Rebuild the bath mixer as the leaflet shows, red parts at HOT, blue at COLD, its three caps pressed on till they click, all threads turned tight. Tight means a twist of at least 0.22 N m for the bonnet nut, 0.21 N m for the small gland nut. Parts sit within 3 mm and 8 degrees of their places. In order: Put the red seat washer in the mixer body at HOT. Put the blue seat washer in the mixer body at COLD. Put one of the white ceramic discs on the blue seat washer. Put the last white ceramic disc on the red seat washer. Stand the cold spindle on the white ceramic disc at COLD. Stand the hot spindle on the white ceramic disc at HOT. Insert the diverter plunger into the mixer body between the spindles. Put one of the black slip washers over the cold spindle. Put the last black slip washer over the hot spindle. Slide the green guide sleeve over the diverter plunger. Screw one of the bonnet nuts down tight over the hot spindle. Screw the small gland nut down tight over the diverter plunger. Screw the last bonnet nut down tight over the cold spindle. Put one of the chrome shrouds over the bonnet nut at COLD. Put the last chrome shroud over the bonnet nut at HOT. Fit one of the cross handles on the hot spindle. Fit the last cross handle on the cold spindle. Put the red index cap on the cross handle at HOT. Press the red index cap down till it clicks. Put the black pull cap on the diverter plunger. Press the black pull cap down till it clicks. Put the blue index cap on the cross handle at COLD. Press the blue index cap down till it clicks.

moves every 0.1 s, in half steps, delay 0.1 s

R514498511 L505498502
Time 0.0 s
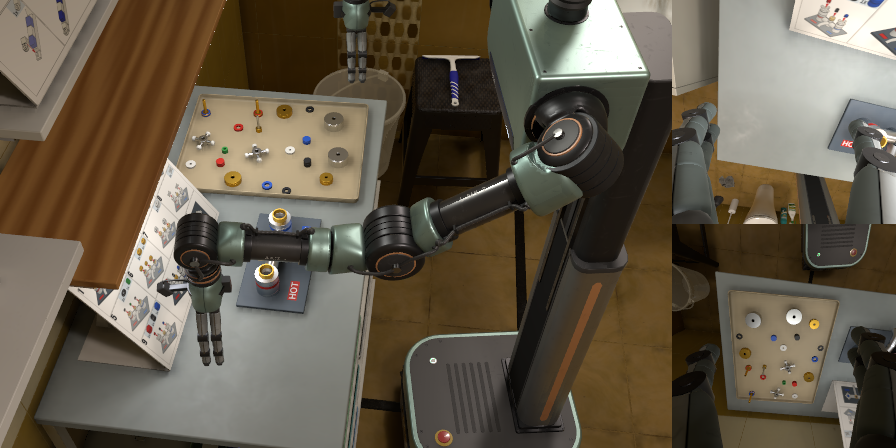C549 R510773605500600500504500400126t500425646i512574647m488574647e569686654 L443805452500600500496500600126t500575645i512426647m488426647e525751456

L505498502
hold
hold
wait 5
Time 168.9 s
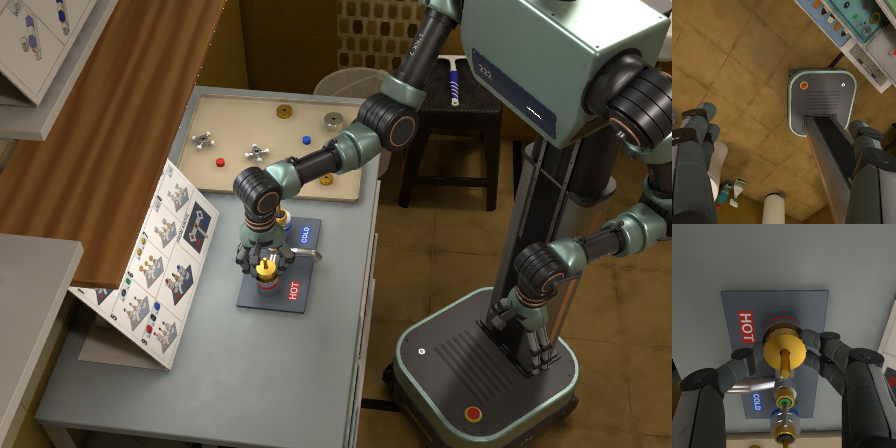C549 R463828501500600500404500529032t500474645i512523647m488524646e525771550 L588837463500600502452498588126t500575645i512426647m488426647e658782501

R501498504500608500500t500517494i500487496m500487496
R501498504500608500500t500520493i500485495m500486496
R501498504500610500500t500522492i500484495m500484495
R501498504500610500500
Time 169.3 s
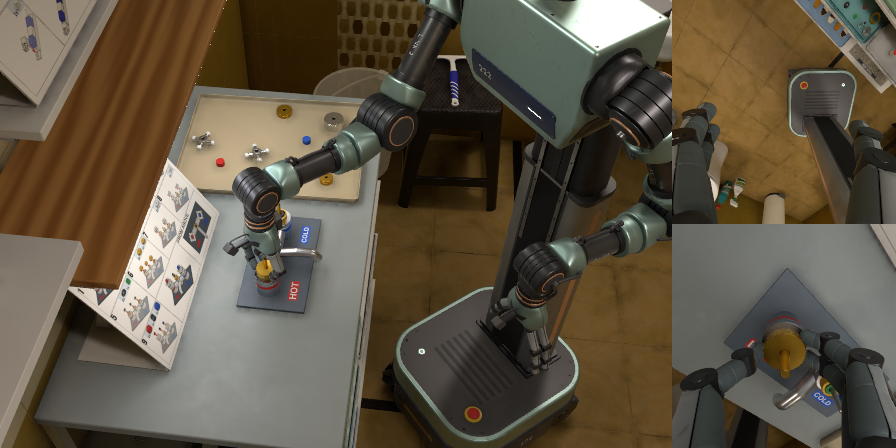C549 R462828501500600500454500589032t500474645i512523646m488524646e525771550 L588837463500600502452498588126t500575645i512426647m488426647e658782501

R503498503498610501500
R503498503498608501500
R503496503500608500500t500516495i500489497m500489497
R503496503500602500500t500517494i500487496m500487496
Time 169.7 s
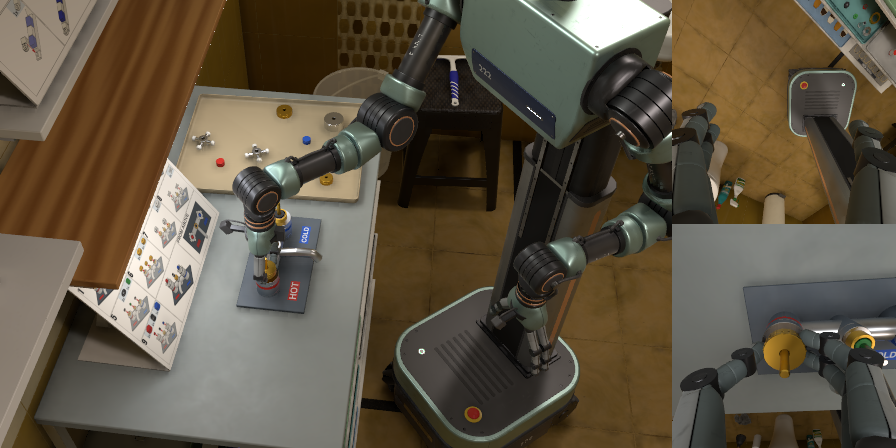C549 R462828501500600500524500597032t500474645i512523646m488524646e525771550 L588837463500600502452498588126t500575645i512426647m488426647e658782501

R503498503500562500500t500520493i500486495m500486496
R503498503500524500500t500522492i500484495m500484495
hold
hold
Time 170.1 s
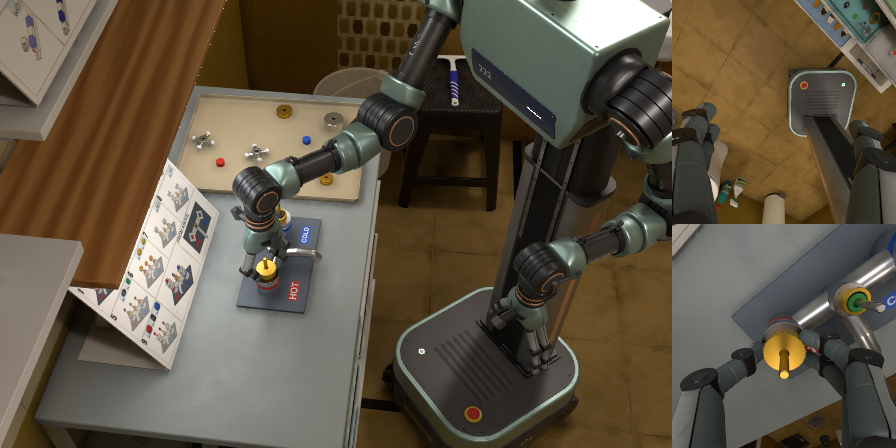C549 R462828501500600500567500575032t500474645i512523646m488524646e525771550 L588837463500600502452498588126t500575645i512426647m488426647e658782501

Rt500517495i500488497m500488497
R503496501500494500500t500506499i500496499m500496499
R503496501500484500500t500499500i500501500m500501500
R503498501500470500500t500498500i500502500m500502500
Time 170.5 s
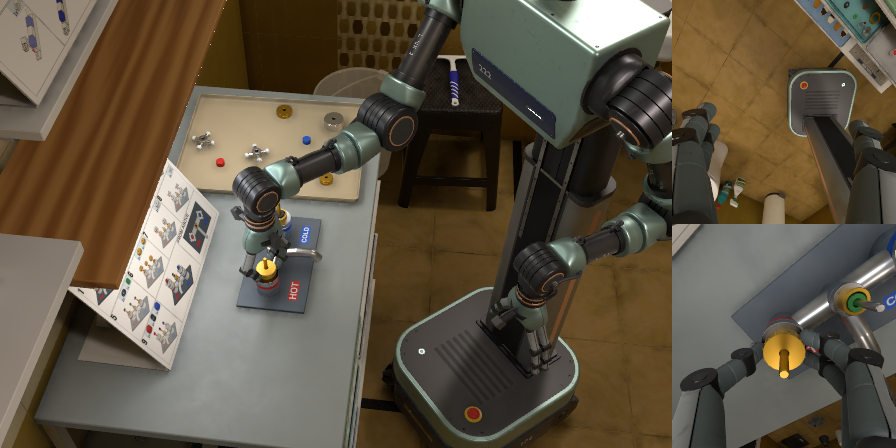C549 R462828501500600500563500578034t500473646i512524647m488525646e525771550 L588837464500600502452498588126t500575645i512426647m488426647e658782501

R503498501500438500500t500497500i500503500m500503500
R503498501500404500500m500503500
R503498501500388500500m500502500
R501498502500386500500i500502500
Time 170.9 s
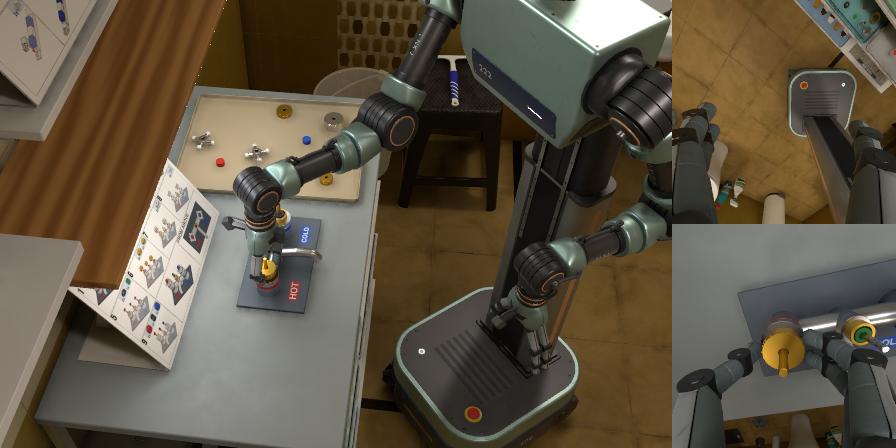C549 R463828501500600500517500599040t500470646i512526647m488527647e525771550 L588837464500600502452498588126t500575645i512426647m488426647e658782501

R501498502500384500500i500502500m500501500
R501498502500386500500i500502500
R501498502500388500500
R501498502500388500500
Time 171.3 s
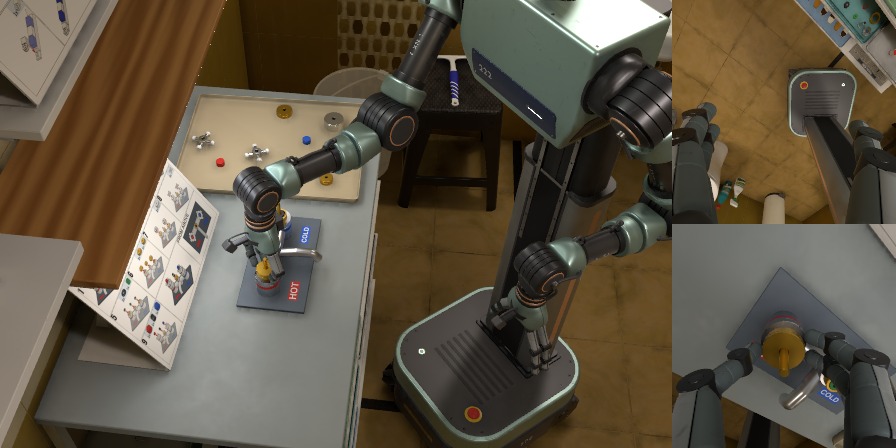C549 R462828501500600500437500578041t500470646i512528647m488528647e525771550 L588837464500600502452498588126t500575645i512426647m488426647e658782501

R501498502500384500500
R503498501500386500500
R503498501500386500500
R503498501500386500500
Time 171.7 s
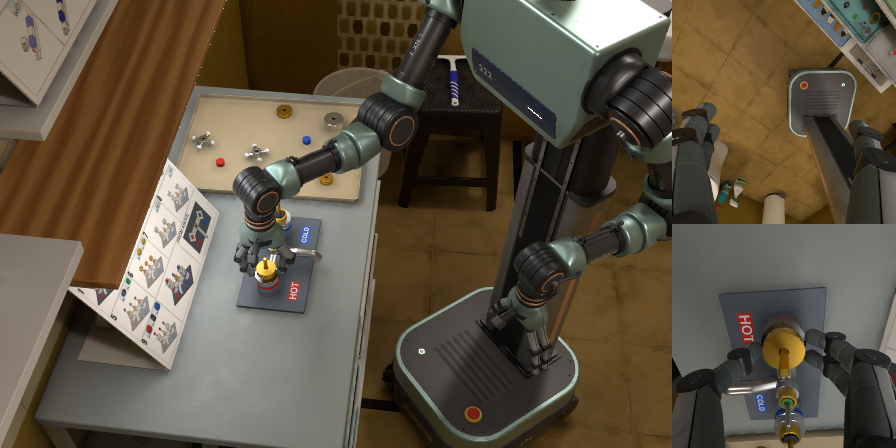C549 R463828501500600500400500503042t500470646i512529647m488528647e525771550 L588837464500600502452498588126t500575645i512426647m488426647e658782501

R501498502500388500500
R501498502500386500500
R501498502500386500500
R501496502500384500500
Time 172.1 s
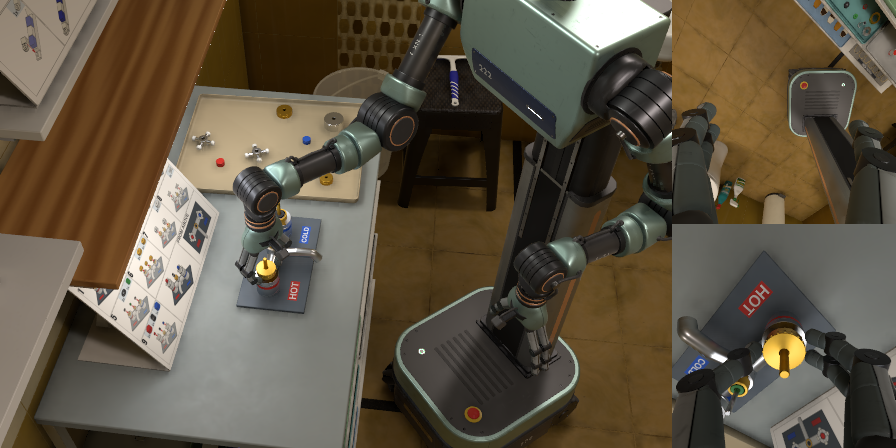C549 R462828501500600500432500427042t500470646i512529647m488528647e525771550 L588837464500600502452498588126t500575645i512426647m488426647e658782501

R501496502500388500500
R501498502500388500500
R501500504500386500500
R503498501500386500500
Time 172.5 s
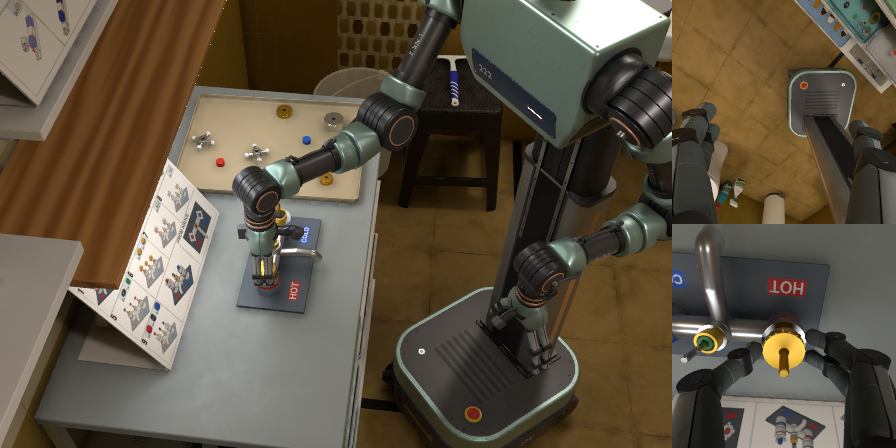C549 R462828501500600500521500402042t500470646i512529647m488528647e525771550 L588837463500600502452498588126t500575645i512426647m488426647e658782501

R503498501500386500500
R501498502501388502500
R501498502501392502500
R503498501500428500500
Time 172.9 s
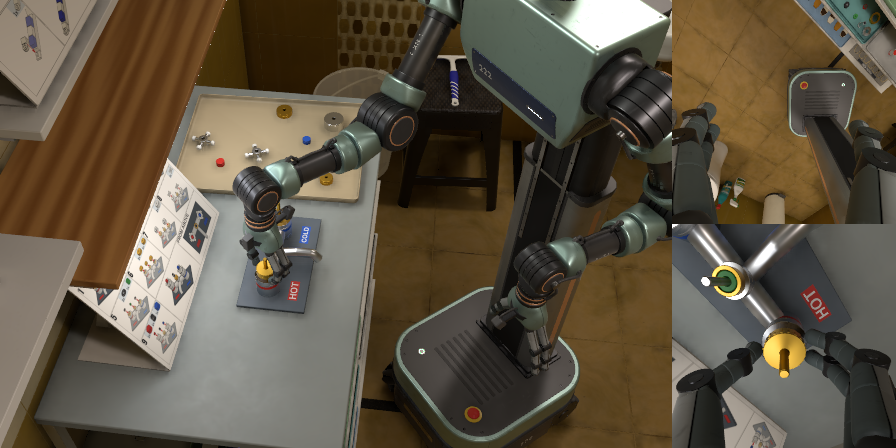C549 R462828501500600500586500449042t500470646i512529647m488528647e525771550 L588837463500600502452498588126t500575645i512426647m488426647e658782501

R503498501500472500500
R501498502500494500500
hold
hold
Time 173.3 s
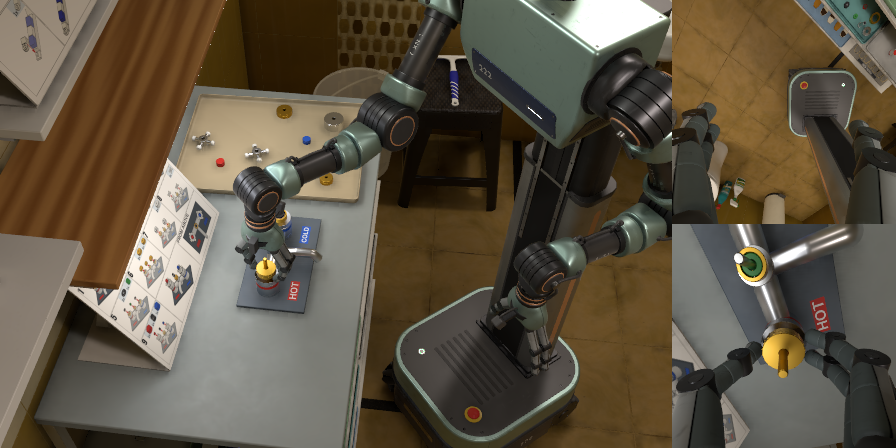C549 R462828501500600500592500461042t500470646i512529647m488528647e525771550 L588837464500600502452498588126t500575645i512426647m488426647e658782501

R501498502500502500500t500504500i500496500m500497500
Rt500506500i500495500m500495500
R503498501500502500500i500494500
R503498501500504500500t500500499i500494500m500495500
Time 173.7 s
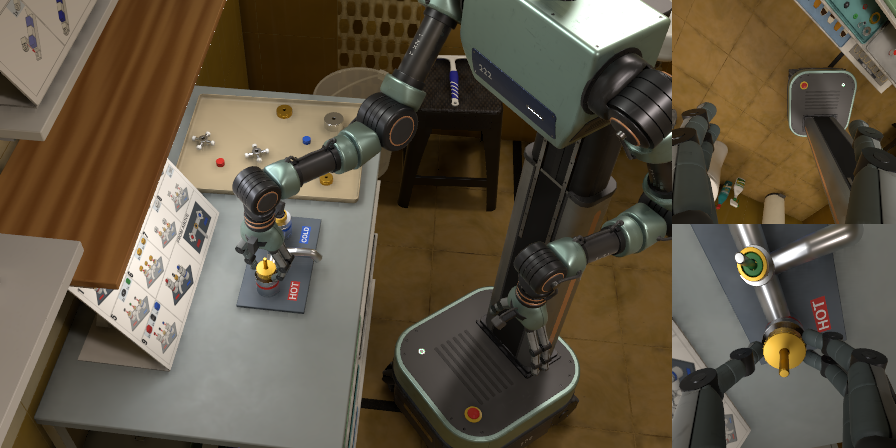C549 R462828501500600500592500460036t500473646i512526647m488526647e525771550 L588837464500600502452498588126t500575645i512426647m488426647e658782501

R503498501500510500500t500505498i500497499m500497499
R503498501500522500500t500514496i500492497m500492498
R501498502500556500500t500522492i500486495m500487495
R501498502500592500500t500524491i500485495m500485495
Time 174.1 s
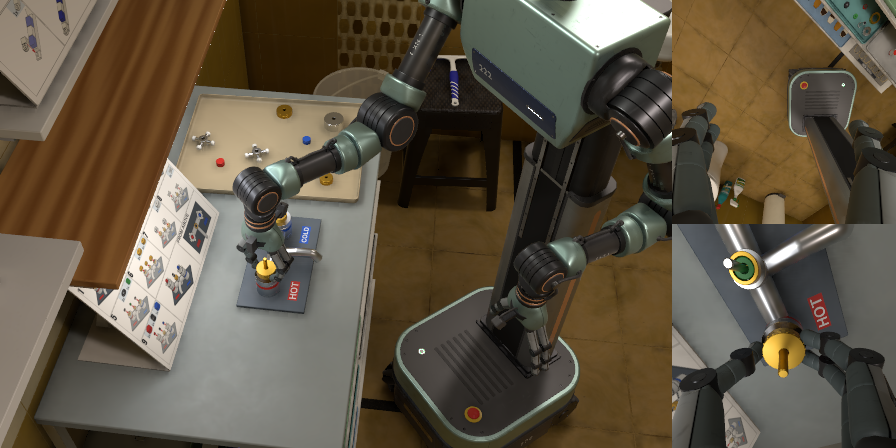C549 R462828501500600500585500447033t500474645i512523646m488524646e525771550 L588837463500600502452498588126t500575645i512426647m488426647e658782501

R503498501498606501500i500484495m500484495
R503498501498612501500t500522492
R503496501500610500500
R503496501500610500500
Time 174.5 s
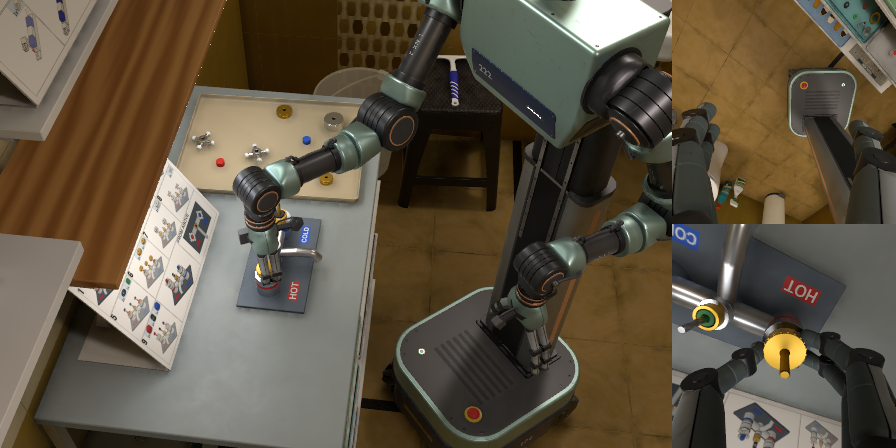C549 R462828501500600500512500401032t500475645i512524646m488524646e525771550 L588837464500600502452498588126t500575645i512426647m488426647e658782501

R503498501500610500500
R503498501500610500500
R501498502500612500500
R501498502500610500500
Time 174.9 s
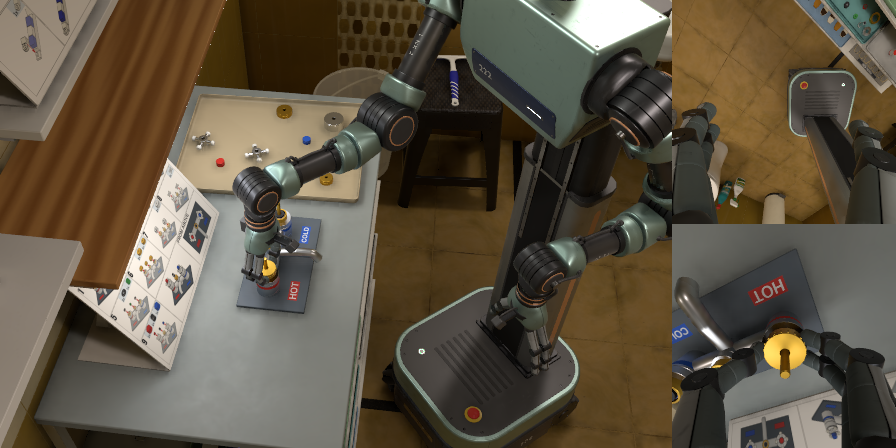C549 R463828501500600500444500417032t500475645i512524646m488524646e525771550 L588837464500600502452498588126t500575645i512426647m488426647e658782501

R501498502500610500500
R501498502500610500500
R501498502500610500500
R501498502500612500500
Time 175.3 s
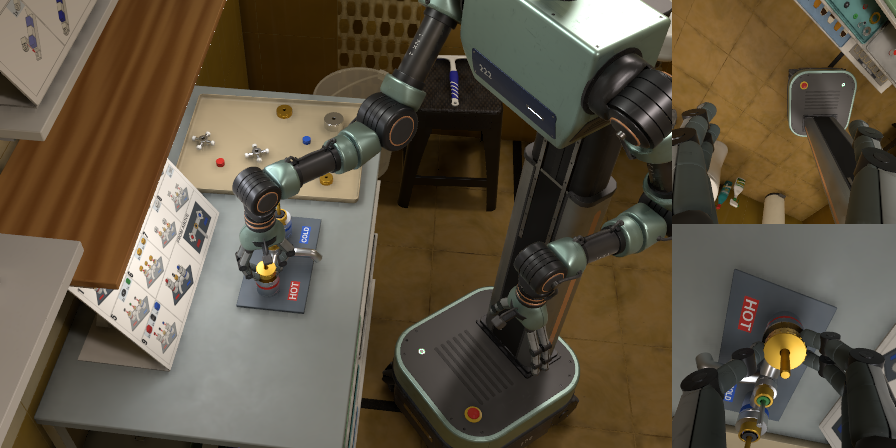C549 R463828501500600500400500494032t500475645i512524646m488524646e525771550 L588837463500600502452498588126t500575645i512426647m488426647e658782501

R501498502500612500500
R501498502500610500500
R501498502500610500500
R501498504500612500500
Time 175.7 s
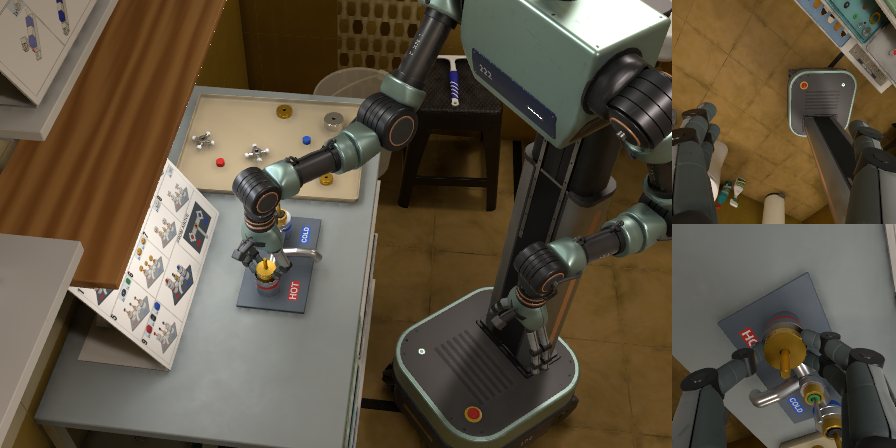C549 R463828501500600500422500562032t500475645i512524646m488524646e525771550 L588837463500600502452498588126t500575645i512426647m488426647e658782501

R501498504500610500500
R501498504500610500500
R501498504500612500500
R501498504500612500500
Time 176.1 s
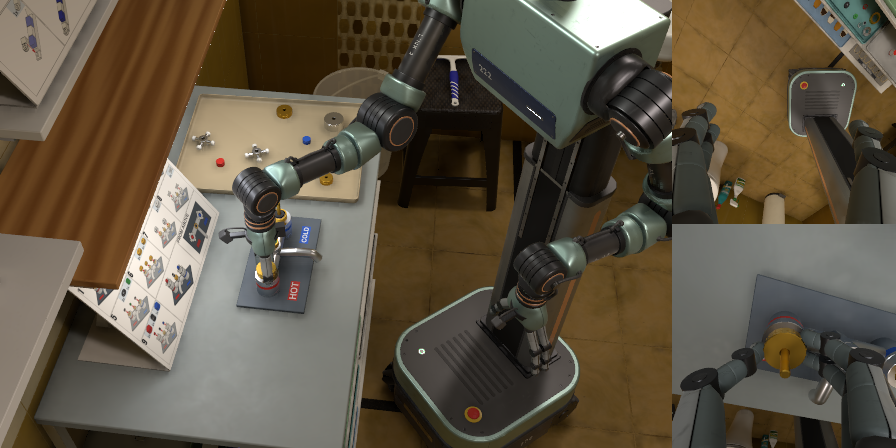C549 R462828501500600500504500600032t500475645i512523646m488524646e525771550 L588837463500600502452498588126t500575645i512426647m488426647e658782501

R501498504500608500500
R501498504500602500500
R503498503500566500500
hold
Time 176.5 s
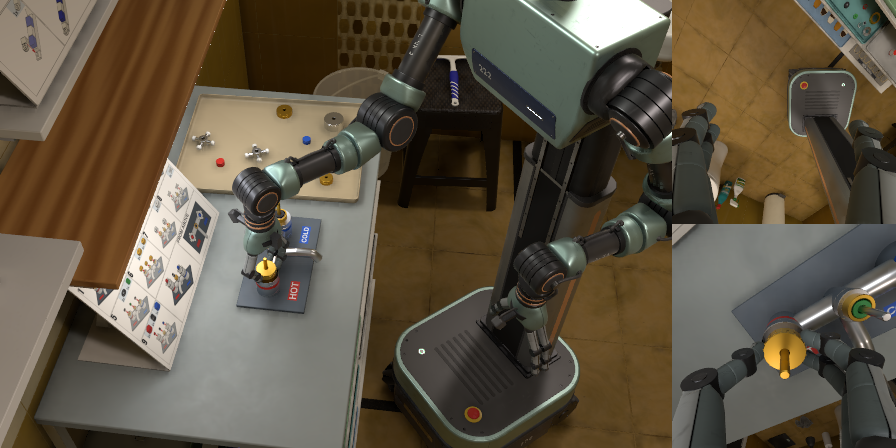C549 R462828501500600500563500577032t500475645i512523646m488524646e525771550 L588837463500600502452498588126t500575645i512426647m488426647e658782501

R503496503500504500500
hold
Rt500517494i500488496m500488496
Rt500506499i500496499m500496499
R503498503500494500500t500499500i500501500m500501500
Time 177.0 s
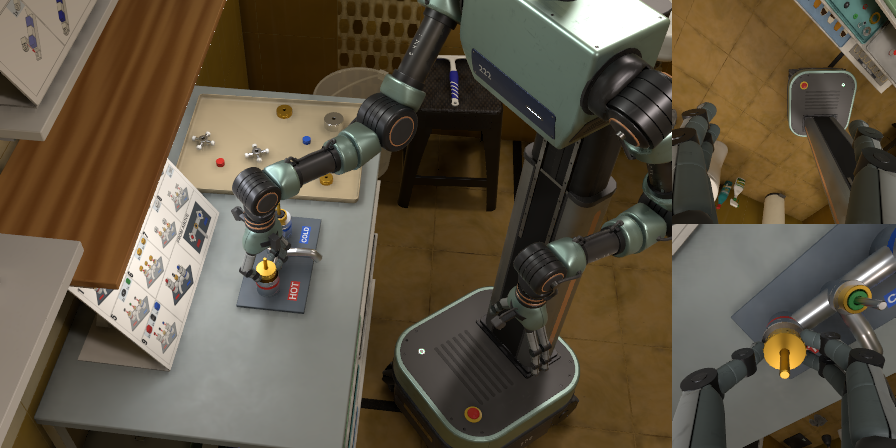C549 R462828501500600500567500574033t500474645i512524646m488524646e525771550 L588837463500600502452498588126t500575645i512426647m488426647e658782501

R503498503500486500500t500498500i500502500m500502500
R503498503500472500500t500498500i500503500m500503500
R501498502500438500500t500499500i500503500m500503500
R501498502500404500500
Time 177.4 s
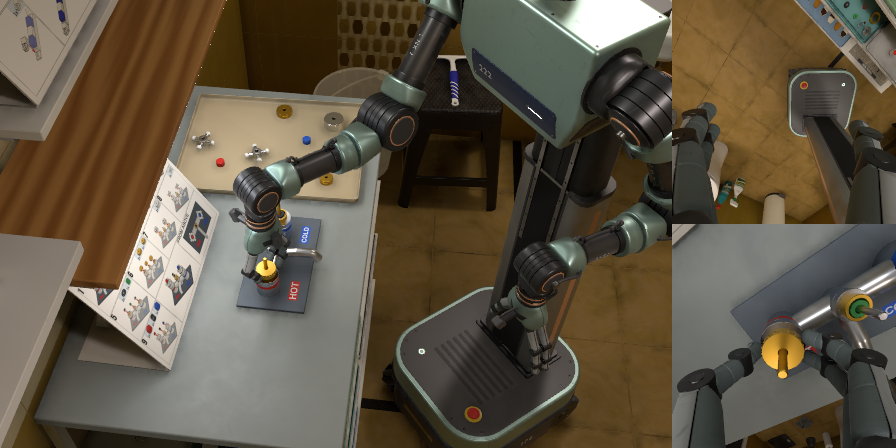C549 R463828501500600500554500584038t500471646i512526647m488526646e525771550 L588837464500600502452498588126t500575645i512426647m488426647e658782501

R501498502500390500500t500500499
R503498501500386500500
R503498501500386500500
R501498502500390500500
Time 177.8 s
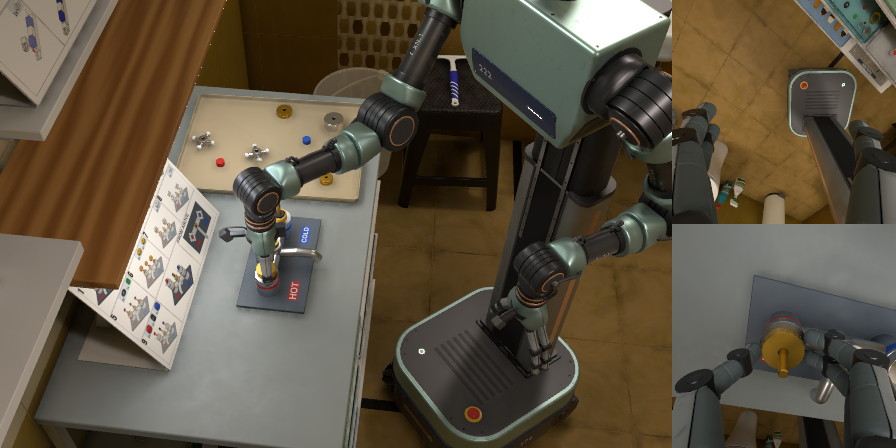C549 R463828501500600500476500597040t500470645i512528647m488528646e525771550 L588837464500600502452498588126t500575645i512426647m488426647e658782501

R501498502500386500500i500501500
R501498502500388500500m500501500
R501498502500386500500t500500501
R503498501499388498500
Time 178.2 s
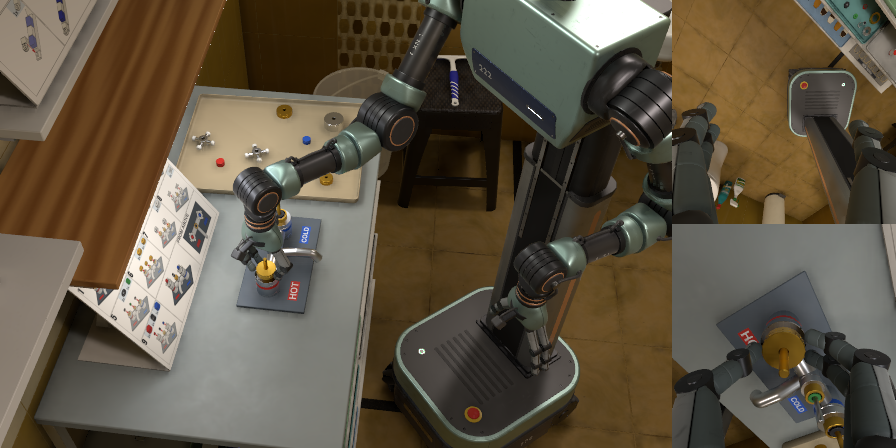C549 R462828501500600500407500536041t500470645i512528647m488528646e525771550 L588837464500600502452498588126t500575645i512426647m488426647e658782501

R503496501499390498500
R501496502500386500500
R501498502500388500500
R501500502500386500500
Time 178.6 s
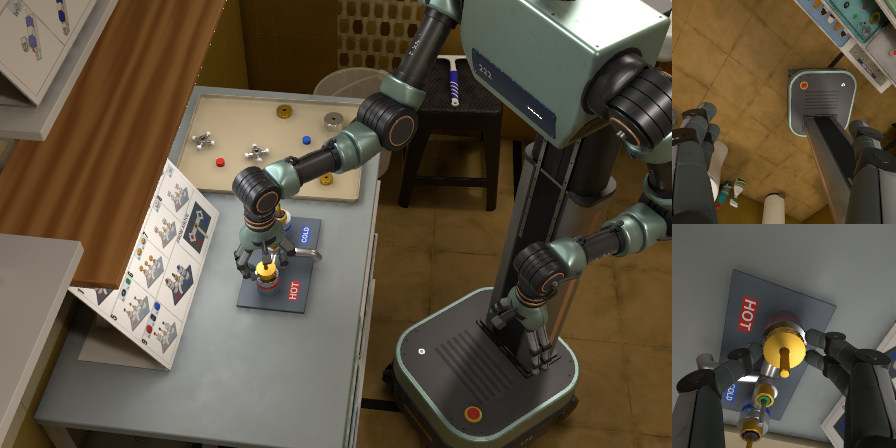C549 R462828501500600500406500466041t500470646i512528647m488529646e525771550 L588837464500600502452498588126t500575645i512426647m488426647e658782501

R501498502500386500500
R501498502500388500500
R503498501500386500500
R503498501500386500500
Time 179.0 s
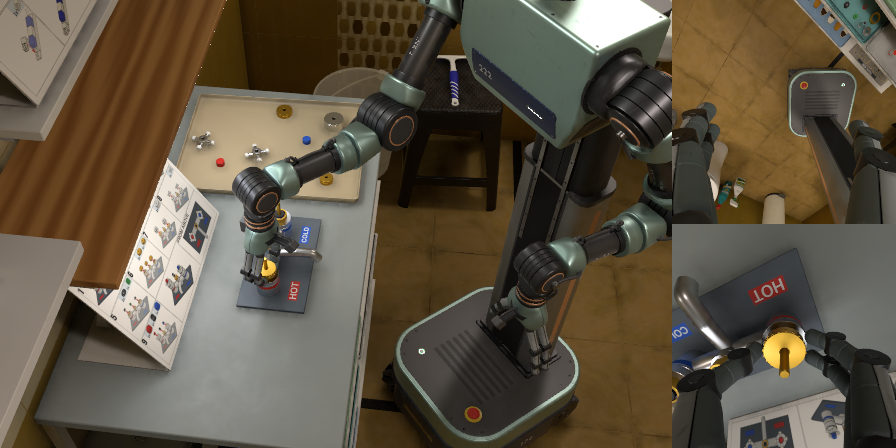C549 R462828501500600500474500404041t500470646i512528647m488529646e525771550 L588837464500600502452498588126t500575645i512426647m488426647e658782501

R503498501500388500500
R501498502500388500500
R501498502500388500500
R501498502500388500500
